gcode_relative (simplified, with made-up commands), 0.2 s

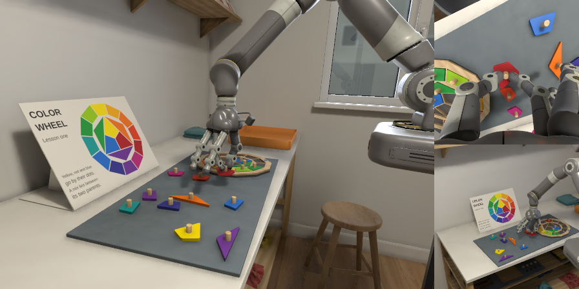R 546 206 86, -7 6 -100, 19 98 5, 9, tips 0 -18 176, 30 112 167, 0 13 178, -30 108 170. Camera 121 934 341, 52 -82 -23, -84 -54 4

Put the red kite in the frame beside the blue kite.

G91 G1 X20.9 Y-39.2 Z2.9 A-0.1 B0.5 C1.8 S0.0
M100 (index) 0.0 -5.2 3.2
M100 (ring) 0.0 -1.2 0.8
